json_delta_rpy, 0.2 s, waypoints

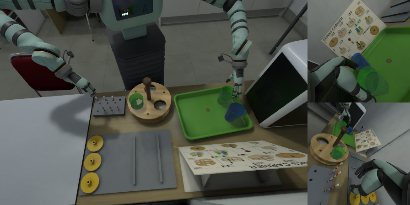R 361 -310 232, 0 0 -100, 77 64 0, 28, tips 13 20 104, 20 60 105, 6 60 105. L 515 358 125, 0 0 -100, -97 25 0, 81, tips 13 11 103, 18 -88 105, 3 -89 106. Base. Camera 829 -149 756, -51 14 -85, 33 94 -4

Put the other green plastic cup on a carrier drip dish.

{"right": {"position": {"x": 0.0, "y": 0.2, "z": 0.1}, "grip": 0.35, "thumb": {"thumb_x": 0.1, "thumb_y": -0.2, "thumb_z": 0.0}, "index": {"index_x": 0.0, "index_y": 0.2, "index_z": 0.0}, "middle": {"middle_x": 0.0, "middle_y": 0.2, "middle_z": 0.1}}, "left": {"position": {"x": 0.7, "y": -1.0, "z": -7.5}, "thumb": {"thumb_x": 0.0, "thumb_y": -0.7, "thumb_z": 0.2}, "index": {"index_x": 0.1, "index_y": -1.6, "index_z": -0.2}, "middle": {"middle_x": 0.0, "middle_y": 0.4, "middle_z": -0.1}}}
